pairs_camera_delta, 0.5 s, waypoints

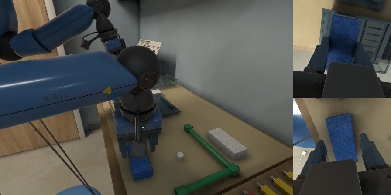R -22 129 381, -4 78 63, 97 -12 21, 63. L -102 -105 590, 24 84 49, 37 39 -84, 47. Base. Camera 347, -2 -91 -42

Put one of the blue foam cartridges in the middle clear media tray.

R: position x=+1 y=+17 z=+7 | L: position x=+1 y=+36 z=+18 rotation rx=-0.4 ry=+0.8 rz=+0.3 grip=-10 | base forward=+0 left=+0 turn_left=+0.0
